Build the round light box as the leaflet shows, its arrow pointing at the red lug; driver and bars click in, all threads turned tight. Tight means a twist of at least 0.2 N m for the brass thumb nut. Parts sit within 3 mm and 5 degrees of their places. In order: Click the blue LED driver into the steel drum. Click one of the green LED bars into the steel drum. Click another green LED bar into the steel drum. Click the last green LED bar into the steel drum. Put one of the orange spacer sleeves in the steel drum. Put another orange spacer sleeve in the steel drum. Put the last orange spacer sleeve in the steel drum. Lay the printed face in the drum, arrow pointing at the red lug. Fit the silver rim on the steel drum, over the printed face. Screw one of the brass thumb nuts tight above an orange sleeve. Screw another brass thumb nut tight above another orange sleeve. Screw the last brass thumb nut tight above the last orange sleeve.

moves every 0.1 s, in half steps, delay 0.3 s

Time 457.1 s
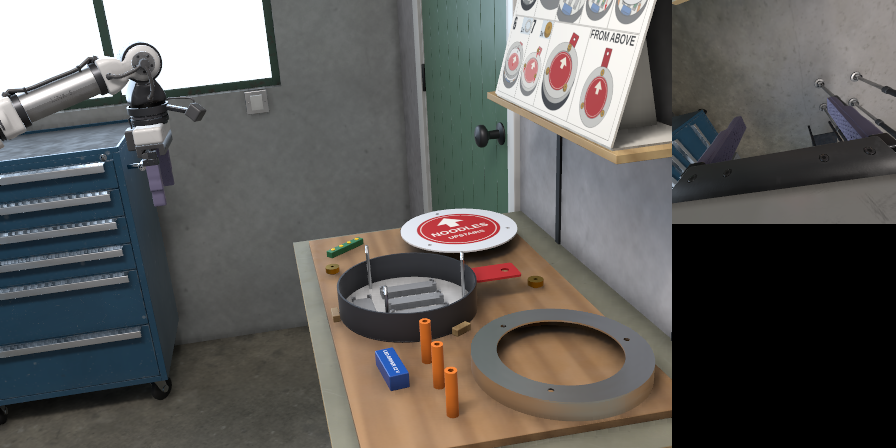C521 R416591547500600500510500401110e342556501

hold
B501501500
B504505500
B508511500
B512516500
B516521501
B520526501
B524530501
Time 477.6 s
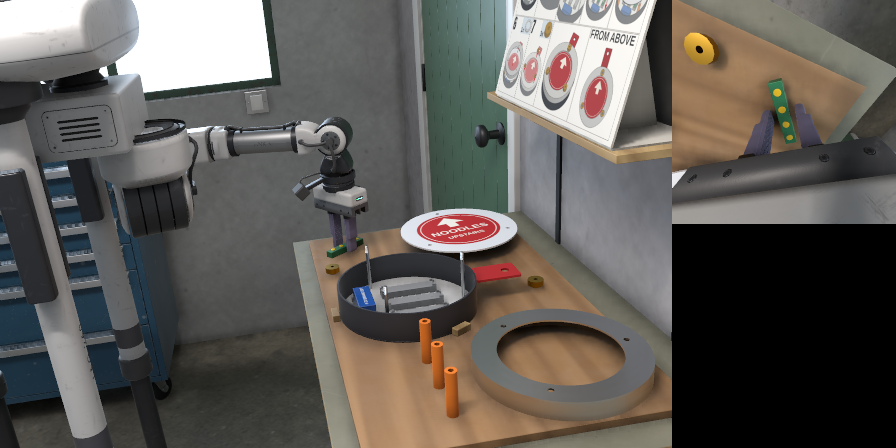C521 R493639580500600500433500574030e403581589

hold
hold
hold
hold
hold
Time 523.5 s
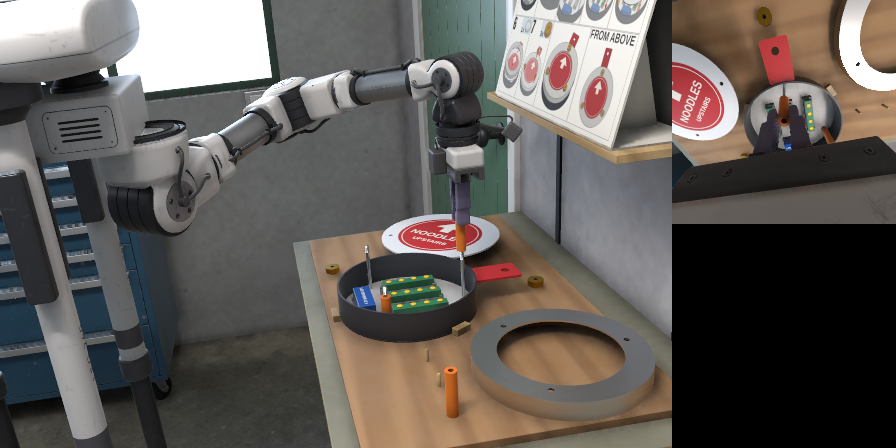C521 R542605515500600500512500401015e475562574

hold
hold
hold
R500524500
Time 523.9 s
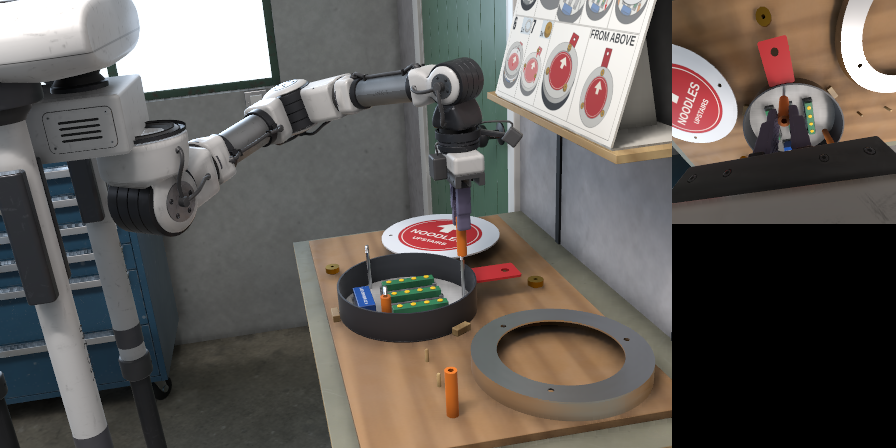C521 R542607515500600500512500401015e475564575

R500550500e496520507
R500570500e495530509
R500576500e495536509
R498566499e496534507
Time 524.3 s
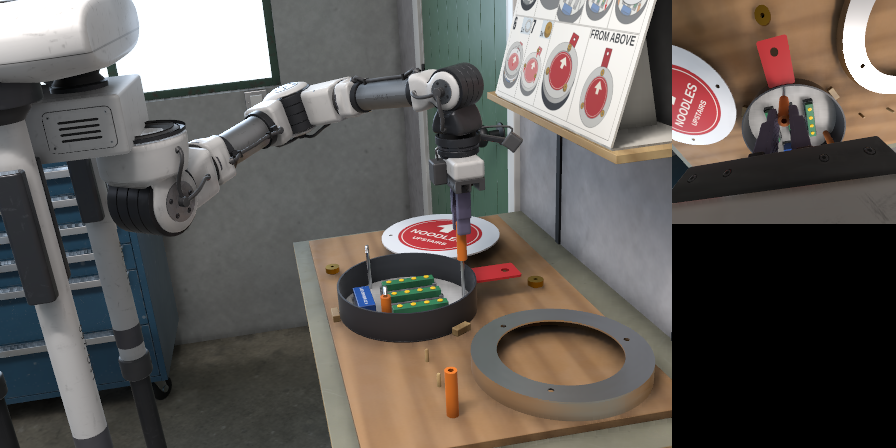C521 R542611515500600500512500401015e475565575

R500544500501500498510e498520504
R500522500
hold
hold
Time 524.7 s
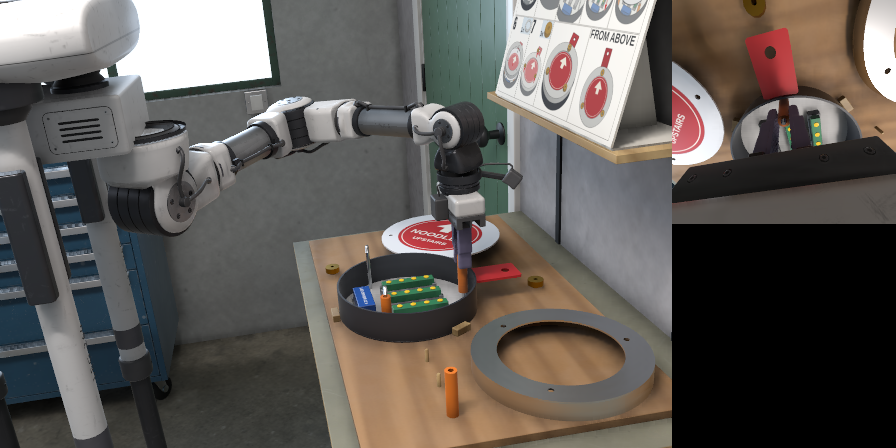C521 R542625515500600500512500401015e475571576

hold
hold
hold
hold
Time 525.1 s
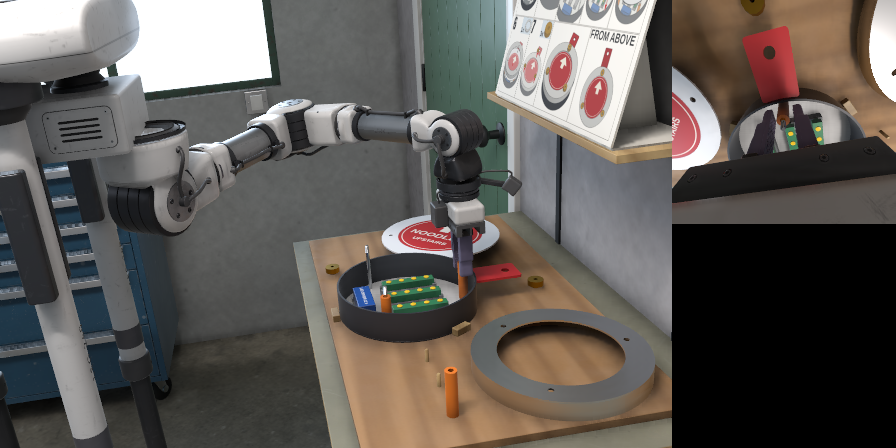C521 R542627515501600501512500401025e475573576

hold
hold
R500474500
R501446498
R498418495
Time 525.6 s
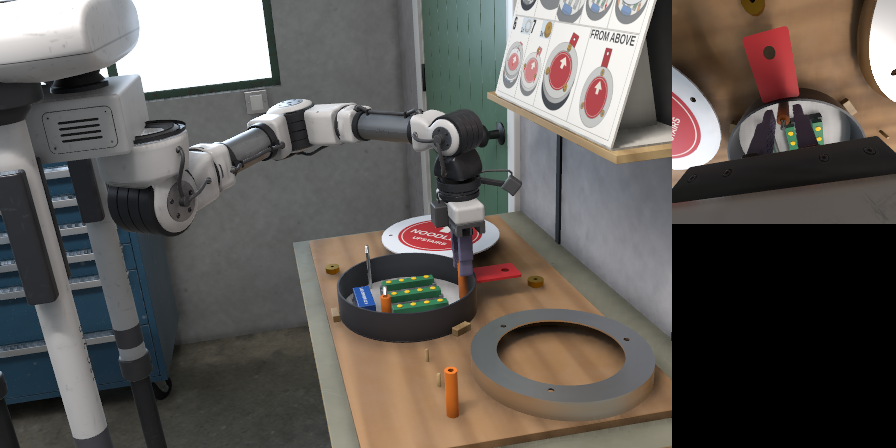C521 R542627515501600500512500401025e475573576

R497406485500500500506e507450488
R489424450e519454478
R481456414499502502500e537468466
R477482393e549482456
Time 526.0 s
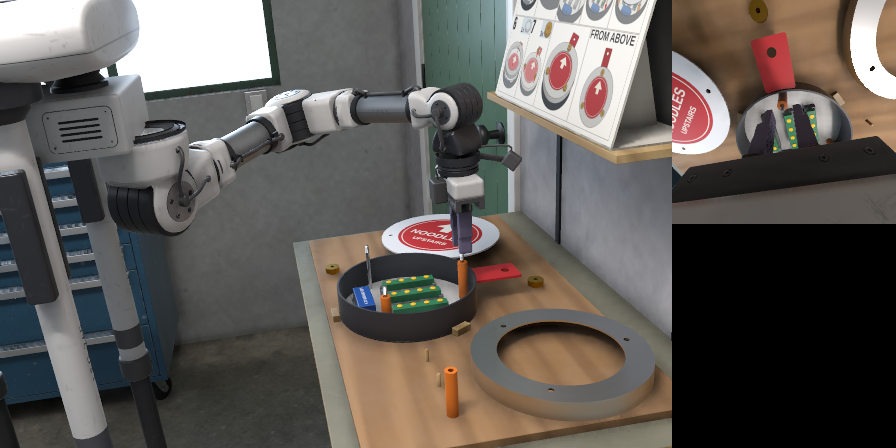C521 R542614514501600500512500401025e475568575

R475494388500502500500e552484451
R474500385500502500500e553484445
R474502385e554486439
R475502388499502502500e555490434
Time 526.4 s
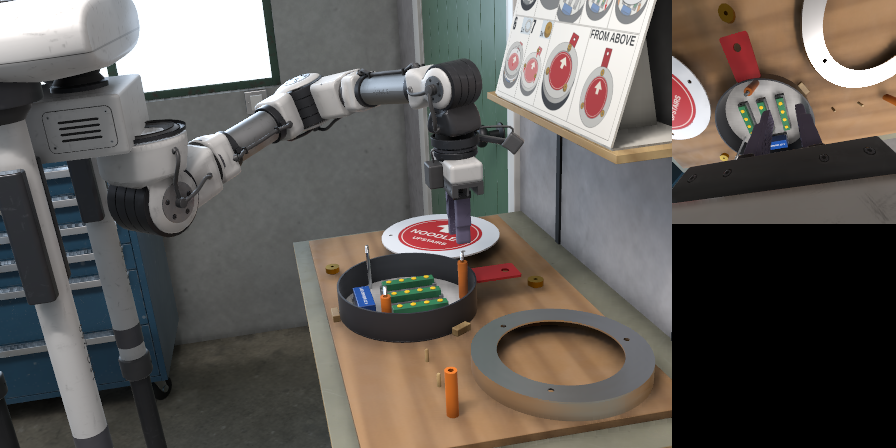C521 R538605496501600500512500401031e482561569

R475500388497504501500e553492429
R474500385e550488422
R473502387500502500500e546486416
R474508390500502500500
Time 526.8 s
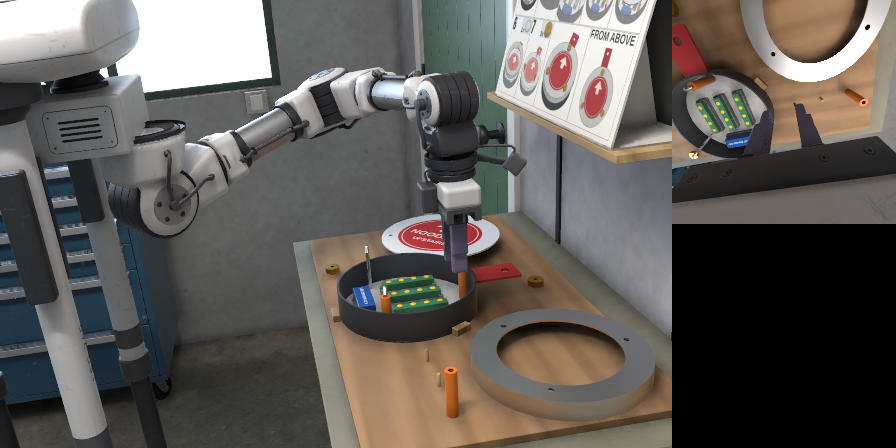C521 R532605472500600501510501401031e494557556

R477518393
R482540417498502499500
R488558443e521522457
R493560471e514524475
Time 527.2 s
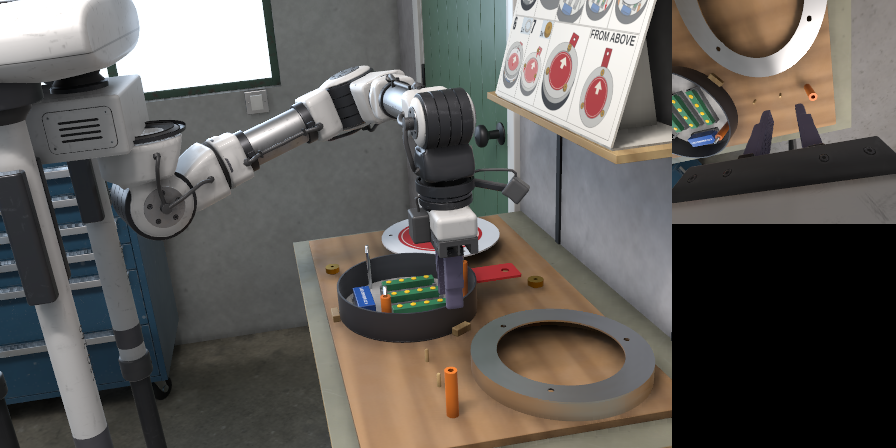C521 R526606448500600500508500400031e504555538

R497552489e508522490
R499532497
hold
hold
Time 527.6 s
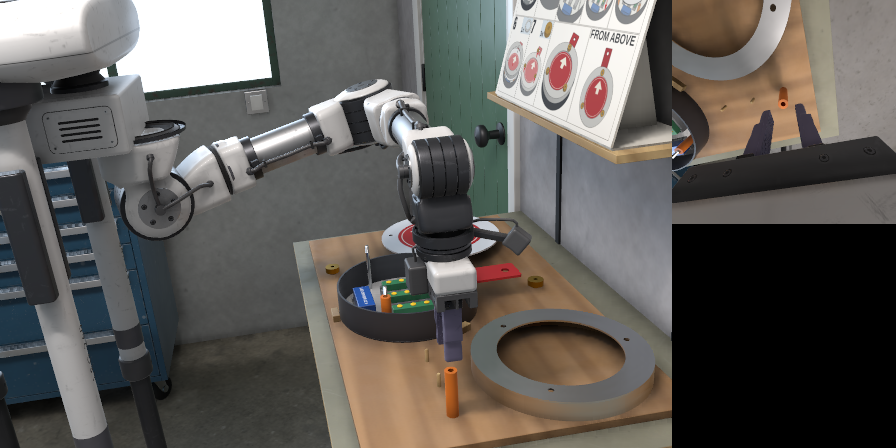C521 R524618437500600500508500400031e509559527

hold
hold
hold
R502500501
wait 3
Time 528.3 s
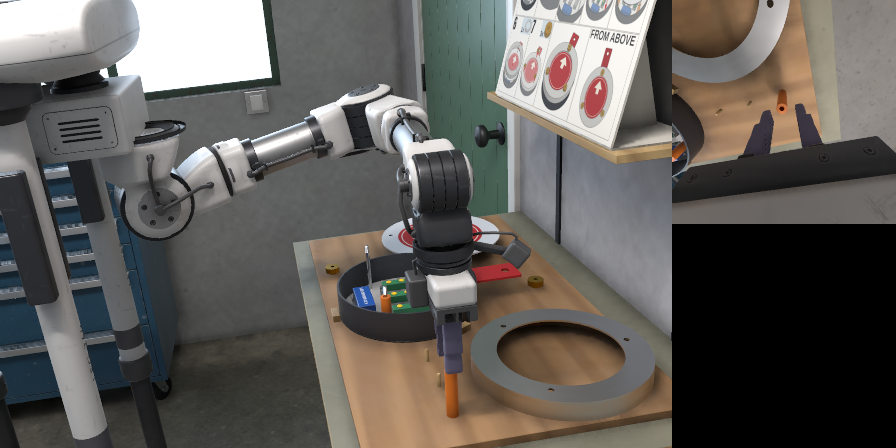C521 R524620437500600500508500400031e510561527

R501514503
R502528505
R503536504501502503500
R501532503
R500520500500500500500
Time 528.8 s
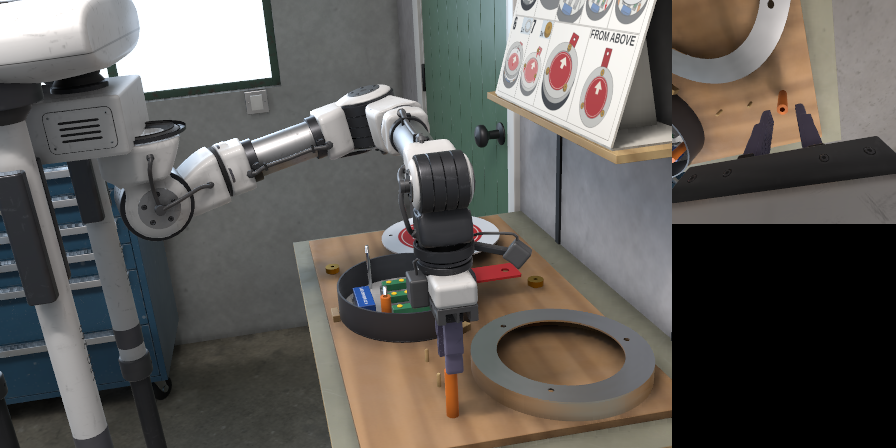C521 R524621437501600500508500400031e510562527

hold
hold
R500500500500500500469
hold
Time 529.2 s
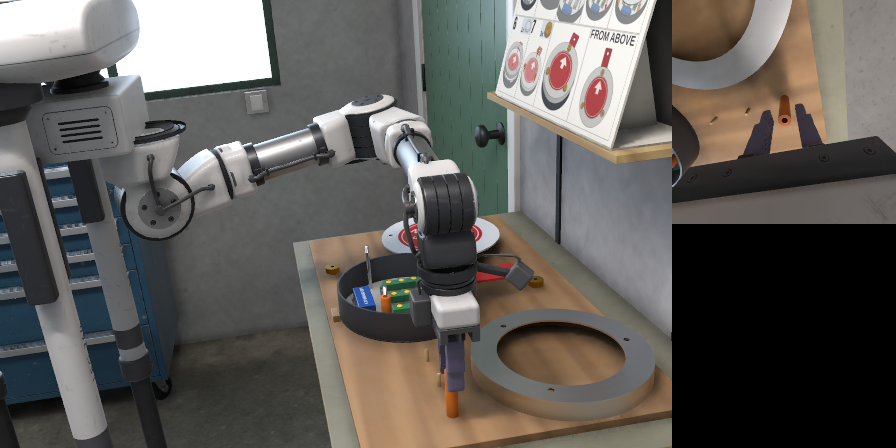C521 R525628438500600500507500400031e510566527

hold
hold
hold
hold
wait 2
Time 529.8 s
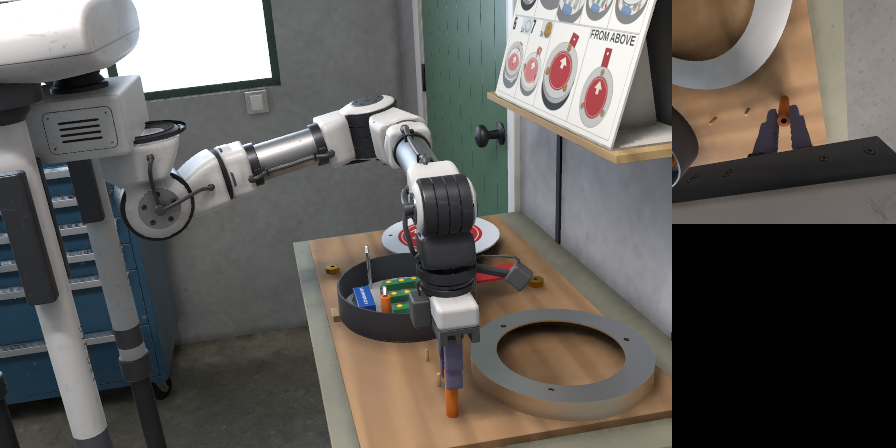C521 R525628438500600500507500400015e510566527

R500472500
R501442503e494468503
R498414517e486452513
R493402533e479450530
R484412562e469462556
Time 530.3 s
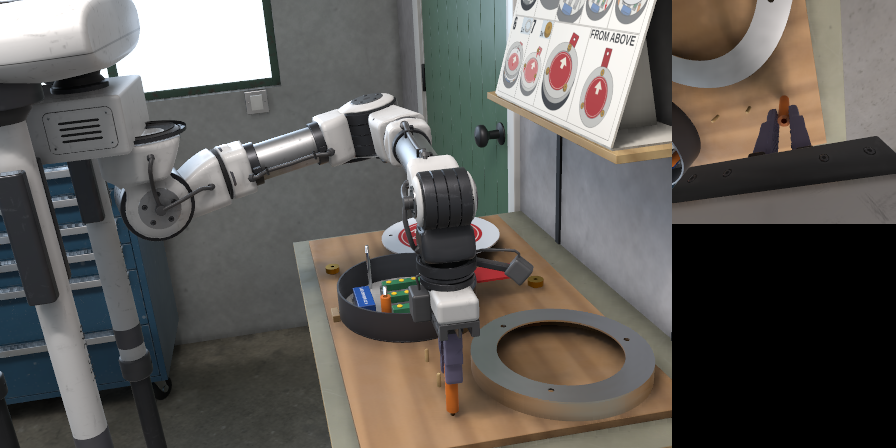C521 R525624438500600500507500400015e510565527

R479434587e458474580
R476462606e450492595
R473484615e440504604
R473498620e431510604
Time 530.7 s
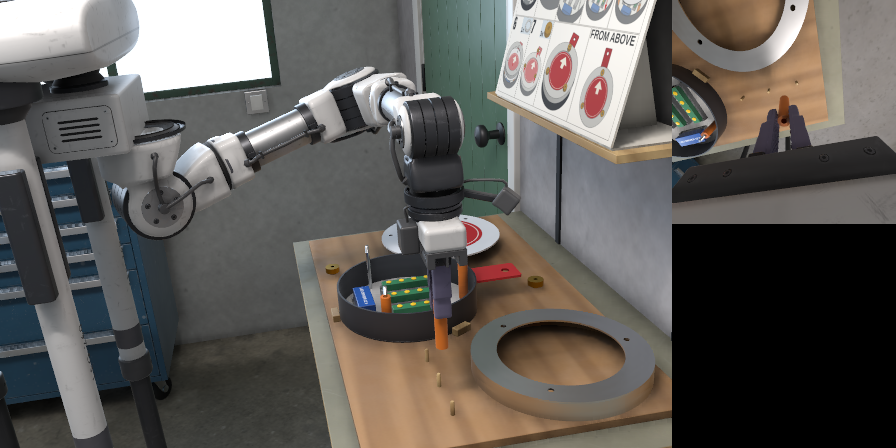C521 R522605448500600500507500400015e506555534

R473500620e424516600
R473500620e417524596
R473502620e409526589
R473502620e397512583
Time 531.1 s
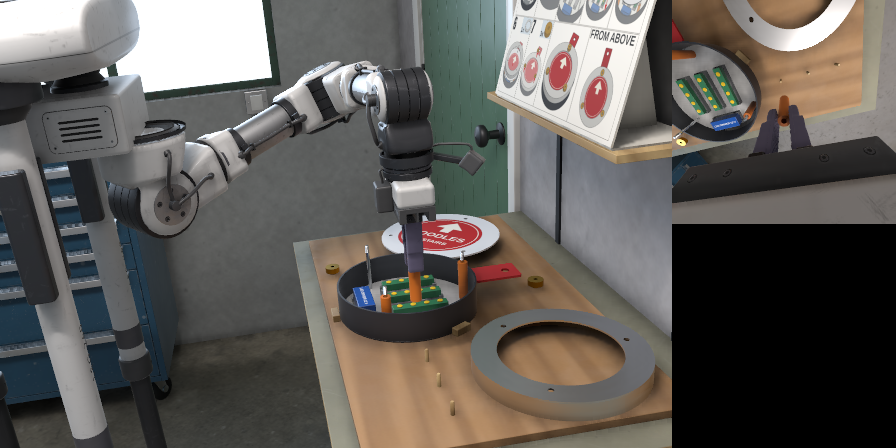C521 R517602472500600500507500400015e493555555

R472502617e384494573
R472502617e380498564
R472500617e384512553
R474500618e379500541
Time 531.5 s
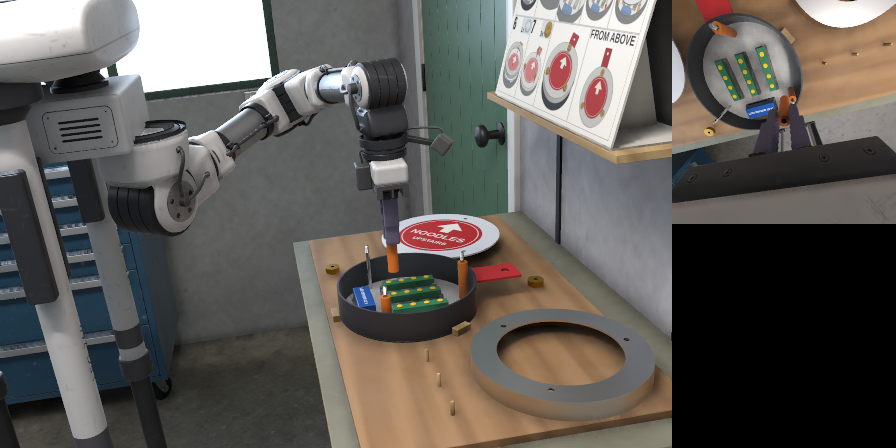C521 R511602497500600500507500400015e473559575

R475502612e389498528
R481510583e419508519
R488518551
R496514523
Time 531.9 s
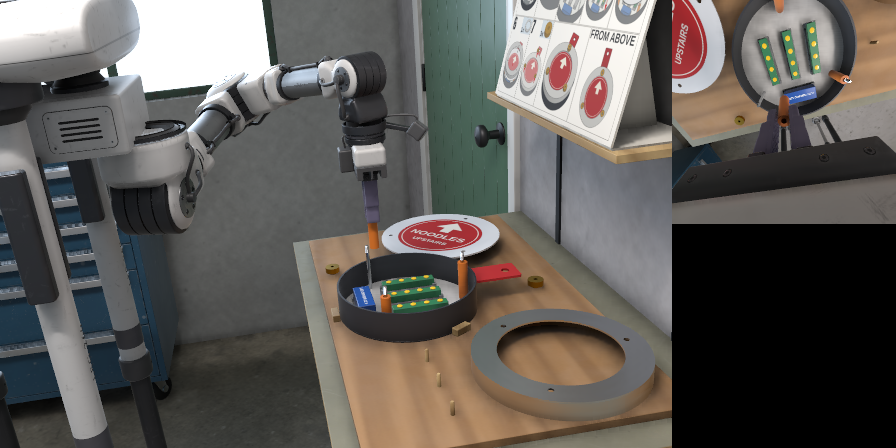C521 R506602522500600499507499400015e447560586

hold
R500500500
hold
hold
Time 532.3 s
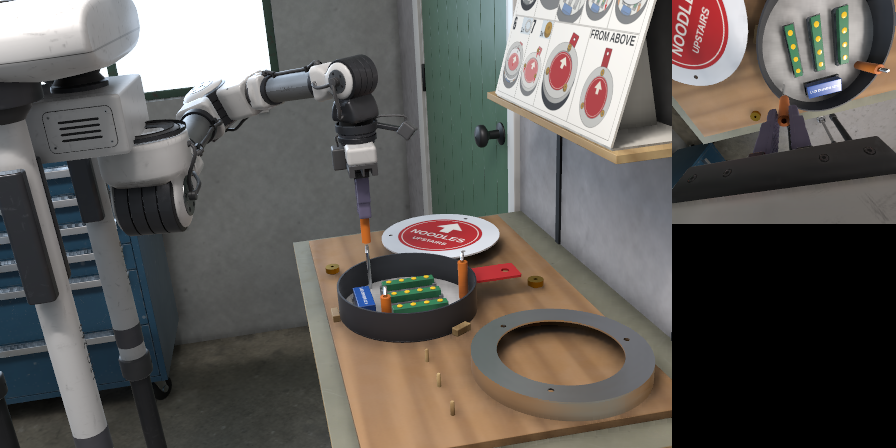C521 R503604532500600500507500400015e435562589

R500500500
R500502500
R497506501503500499500
R497512501
R498516499
R500514500
hold
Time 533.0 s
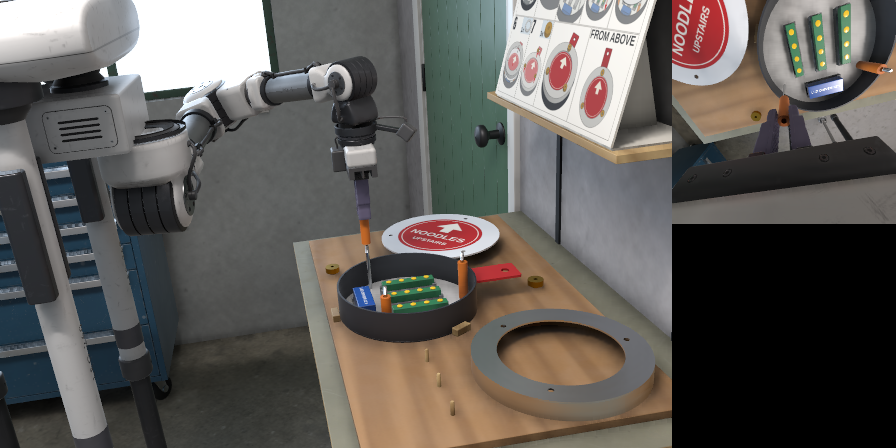C521 R503605532500600501507501400015e435562589

R500502500
hold
hold
R500524500
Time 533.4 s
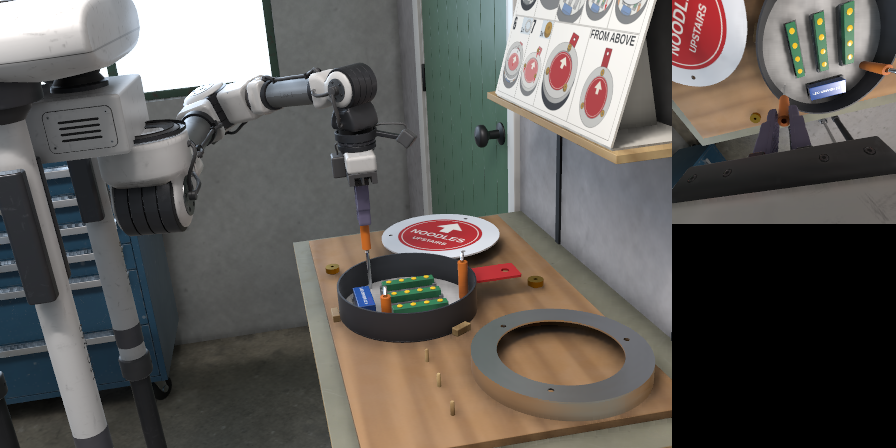C521 R503608532500600501507501400015e435563590

R500550500
R500570500
R500592500e497542505
R502570501e495528504
R500542500501500498511
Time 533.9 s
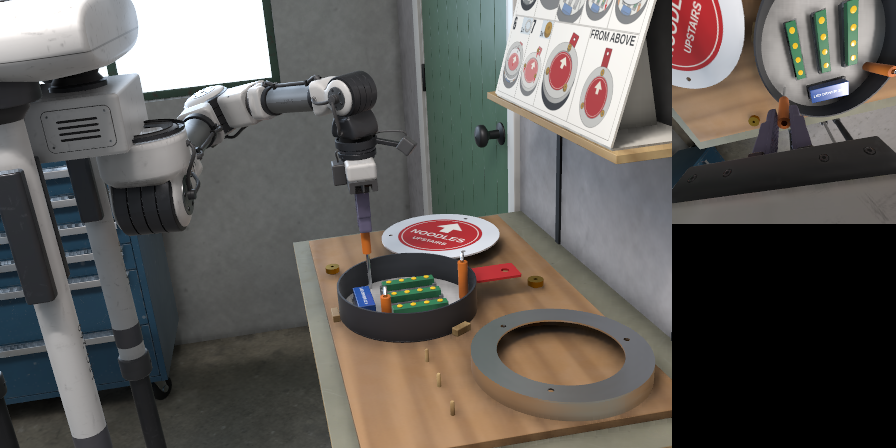C521 R503613532500600501507501400015e435565590

R500520500
R500508500
hold
hold
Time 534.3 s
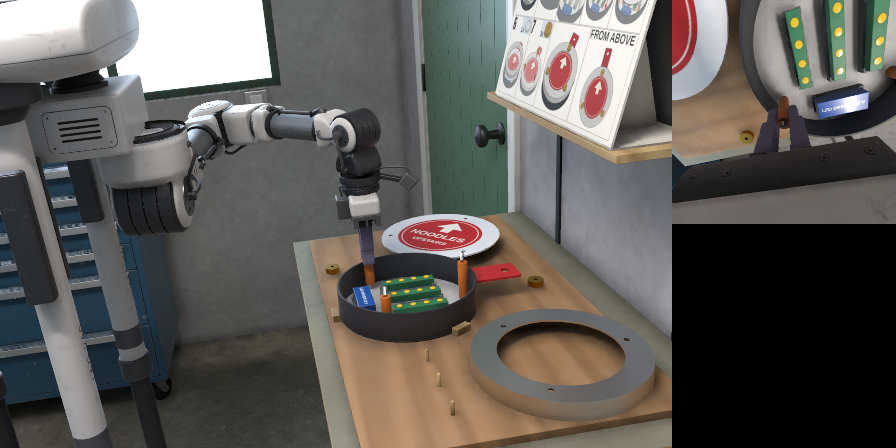C521 R503627532501600501507501400014e435572591

hold
R500500500
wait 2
R500476500
R501452503497498501500
R500438512494492499500
